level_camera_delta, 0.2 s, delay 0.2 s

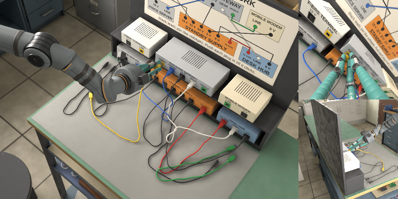R 66 1092 989, 60 36 72, 23 -93 28, 16. Base. Camera 1257, 3 80 60, 100 -4 0

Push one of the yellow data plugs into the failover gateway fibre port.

R508500509500500500484
